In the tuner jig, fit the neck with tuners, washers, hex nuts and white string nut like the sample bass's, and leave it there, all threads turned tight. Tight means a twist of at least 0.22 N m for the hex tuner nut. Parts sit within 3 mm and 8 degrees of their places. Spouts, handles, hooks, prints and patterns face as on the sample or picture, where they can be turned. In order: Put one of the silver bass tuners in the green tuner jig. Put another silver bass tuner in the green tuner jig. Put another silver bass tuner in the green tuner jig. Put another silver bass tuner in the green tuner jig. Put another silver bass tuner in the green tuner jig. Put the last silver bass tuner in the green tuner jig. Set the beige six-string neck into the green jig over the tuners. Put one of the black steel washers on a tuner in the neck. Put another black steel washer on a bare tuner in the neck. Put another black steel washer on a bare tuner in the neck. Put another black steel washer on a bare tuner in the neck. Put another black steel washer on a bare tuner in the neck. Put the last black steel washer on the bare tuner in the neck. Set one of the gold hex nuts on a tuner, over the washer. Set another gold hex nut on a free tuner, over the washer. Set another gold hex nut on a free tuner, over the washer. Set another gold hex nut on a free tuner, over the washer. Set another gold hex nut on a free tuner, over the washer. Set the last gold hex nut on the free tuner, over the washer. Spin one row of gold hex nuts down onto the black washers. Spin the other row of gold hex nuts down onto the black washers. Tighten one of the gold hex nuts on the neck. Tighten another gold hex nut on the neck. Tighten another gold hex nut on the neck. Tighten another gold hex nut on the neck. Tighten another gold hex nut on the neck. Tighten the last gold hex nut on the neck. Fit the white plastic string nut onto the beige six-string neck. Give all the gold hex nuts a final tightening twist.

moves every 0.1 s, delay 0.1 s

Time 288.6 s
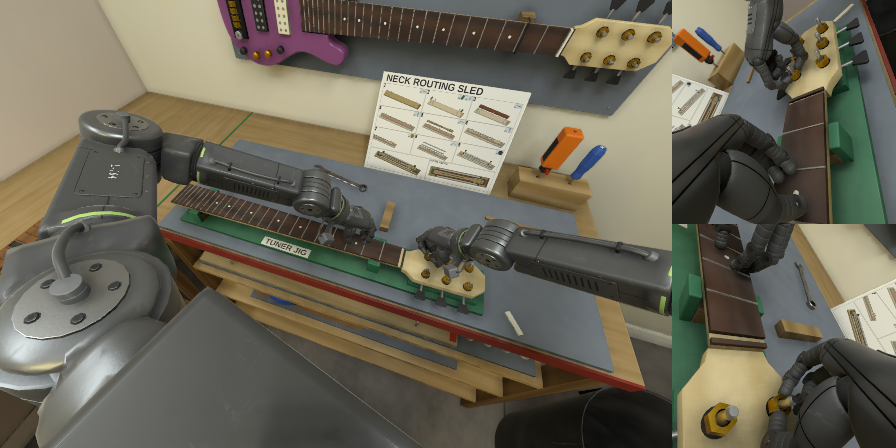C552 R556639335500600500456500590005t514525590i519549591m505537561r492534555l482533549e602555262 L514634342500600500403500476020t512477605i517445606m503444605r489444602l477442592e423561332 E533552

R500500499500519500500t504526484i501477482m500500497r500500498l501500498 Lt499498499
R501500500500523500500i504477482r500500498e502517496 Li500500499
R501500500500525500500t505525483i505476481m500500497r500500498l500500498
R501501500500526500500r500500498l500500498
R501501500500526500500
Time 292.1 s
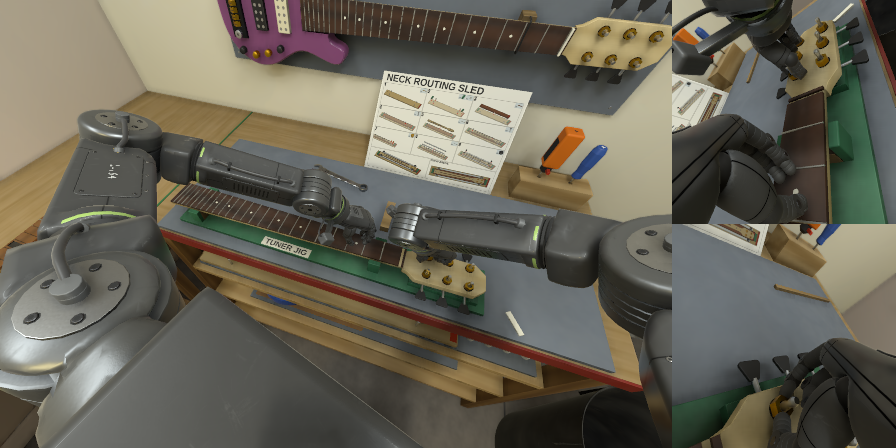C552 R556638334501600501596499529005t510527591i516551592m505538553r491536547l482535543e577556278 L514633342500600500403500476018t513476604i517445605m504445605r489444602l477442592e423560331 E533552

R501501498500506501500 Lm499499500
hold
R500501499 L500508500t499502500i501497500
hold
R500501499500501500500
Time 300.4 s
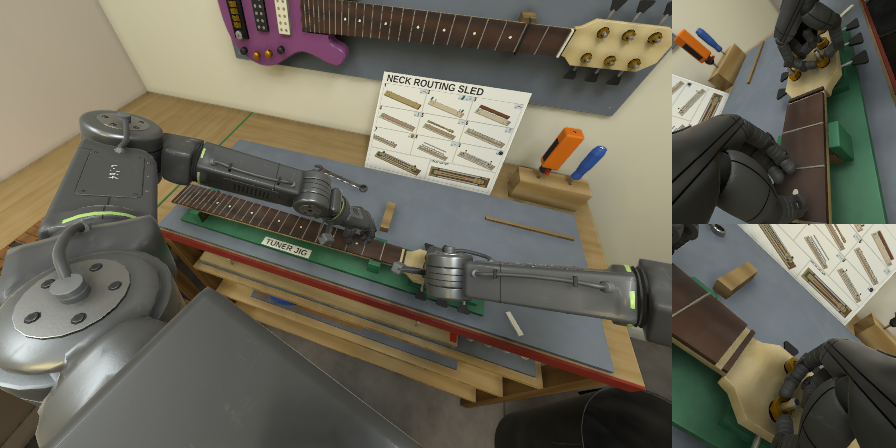C552 R552639323500600500542500591005t508526591i516551593m505537553r491536547l482535543e598557265 L514634342501600500403501476019t513476604i518444605m503444605r489444602l477442592e423561332 E533552

R503502499500508500500
R502502499500507500500
R503502499500507500500t513526480i505475480 Li500498501
R503502498500507500500 Lt500505501
R503502498500507500500
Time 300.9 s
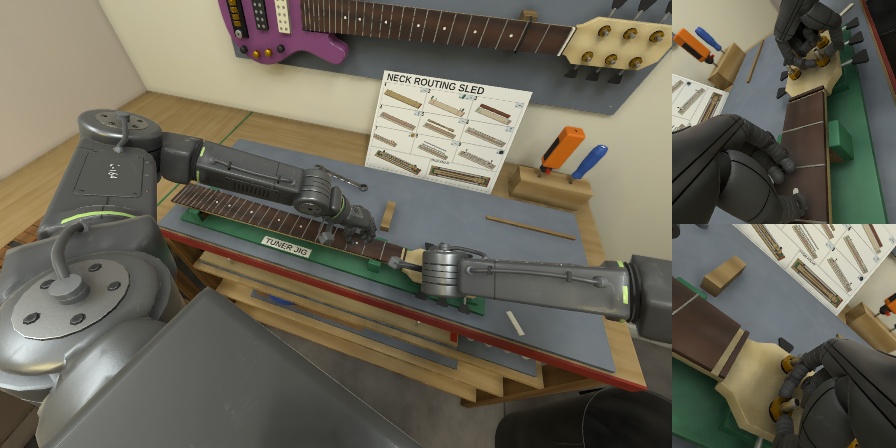C552 R552638323500600500550500587005t508526591i516551593m505537553r491536547l482535543e597557267 L514633342500600500403501476019t513476604i518443605m503444605r489444602l477442592e423560332 E533552

R502502498500508500500e495500504 Li500498501
R502502498500508500500 Lt500505502
R502502498500508500500t513526479e493496506 Li499498501
R502502498500507500500
R502502498500507500500 Lt500505501
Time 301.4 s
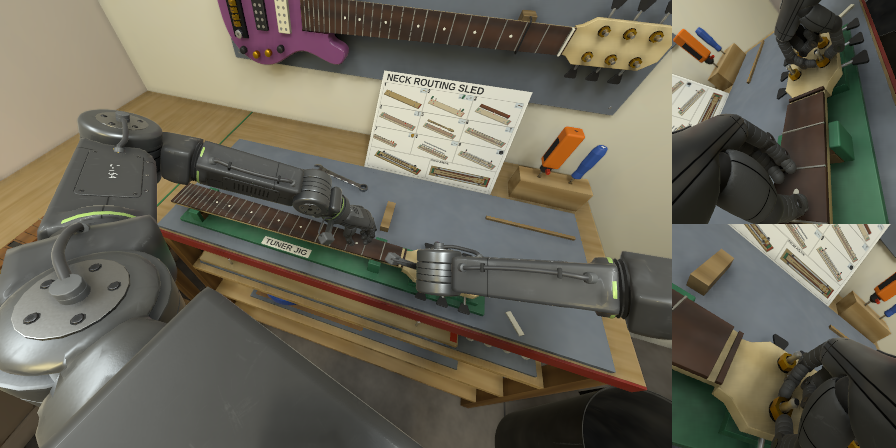C552 R552638323500600500558500582006t508526591i516551593m505537553r491536547l482535543e595557268 L514633342501600500403501476019t513476605i518444606m503444605r489444602l477442592e423560331 E533552

R501500499500499500500
Lt500506501i500499500
hold
hold
hold
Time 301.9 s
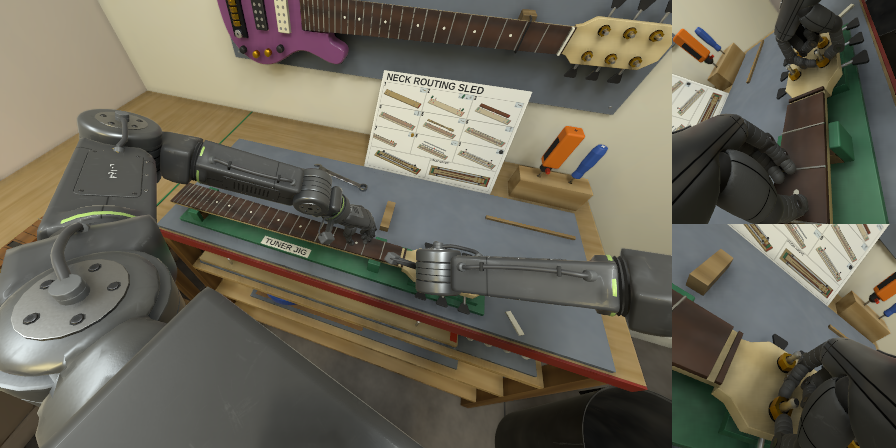C552 R552638323500600500557500582005t509526591i516551593m505537553r491536547l482535543e595556268 L514633342500600500403500476020t513477605i517444606m503444605r489444602l477442592e423560332 E533552

Rt510518489i502483489
R501499500t502503499i500497499
Rt500499500i500501500
R501498500t500498500i500502500 Lt500506500
R500491500t500498500i500503500
R500484500t500497500i500503500 Li500498500
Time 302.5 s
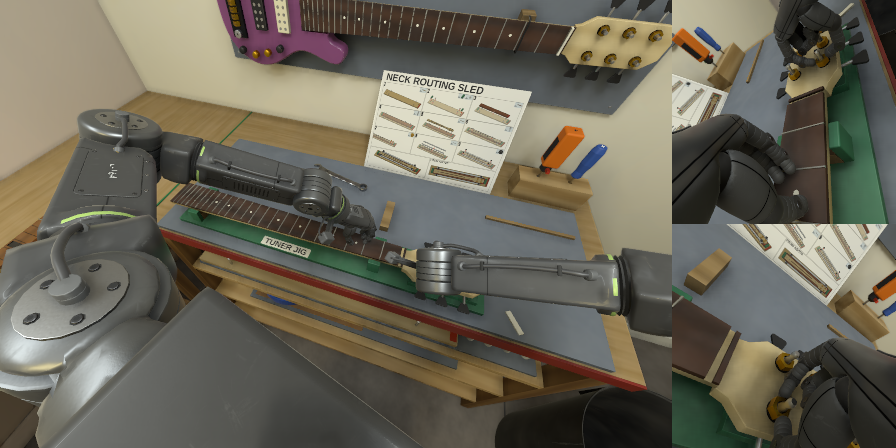C552 R552637323500600500558500582008t508525592i516552593m505537553r491536547l482535543e594556269 L514633342500600500403500476020t513477604i517445605m503444605r489444602l477442592e423560332 E533552

R499477500t502495499i499506499m500499503r500500501l500499502 Lt500505501
R500477499500498500500t504497500m500499506r500499503 Lt500504501
R504483498500488500500t504499500i498502499m500499506r501497504l501498505
R509491497500477500500m500500505r500499505l500500503 Lm501500500
R513497496500469501500t502501499m500500504l500500502 Lt500504501
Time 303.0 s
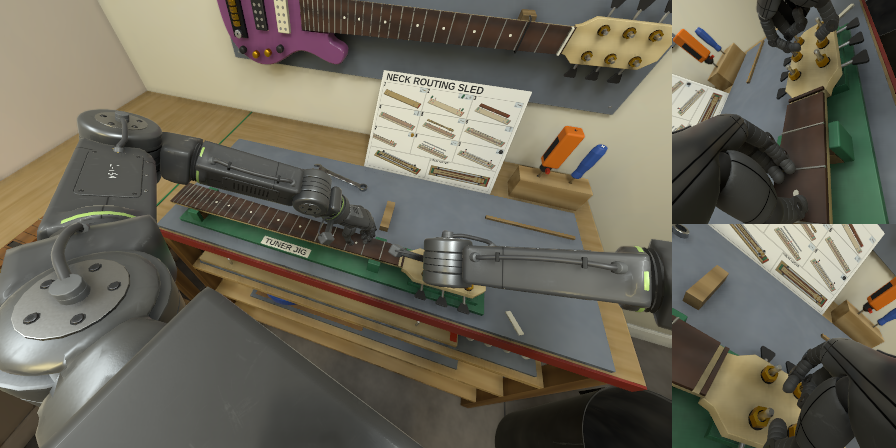C552 R553630323500600500552500585014t512521591i515558592m505536559r492534551l482533546e597551267 L514633342501600500403501476020t513477604i517444605m503444605r489444602l477442592e423560332 E533552

R514500495500466501500r500501503l500500501e524486476
R514501495500465501500r500500502l500500501
R514501495500464500500r500500502l501500501
R514501495500464500500l501500501 Lt500503502i501498501
R514501495500464500500l500500501e514490481 Lm499500501
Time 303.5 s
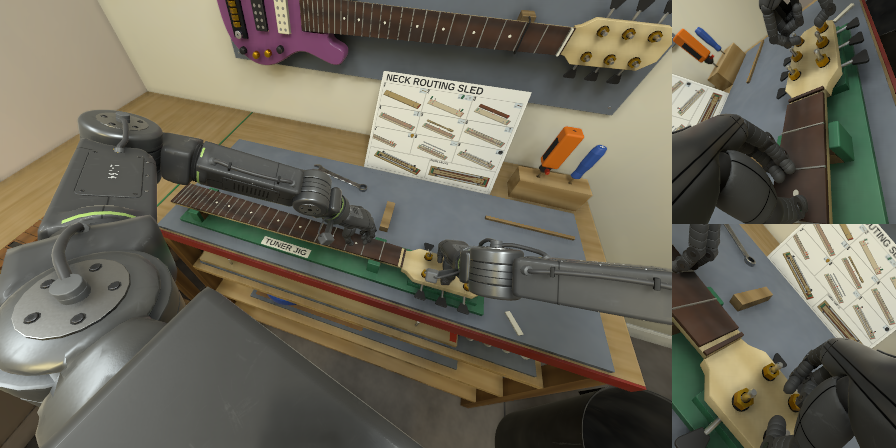C552 R558630321500600500507500600013t514522590i514558592m505536562r492534555l482533548e606546258 L514634342500600500403500476020t513477604i517444605m504444605r489444602l477442592e422561332 E533552

R513501495500464500500l500500501e511491484
R513502496500466501500l500500501e507491489
R509509498500476501500e505501493
R505517500 Lm500500499
R501522500 Li499500500
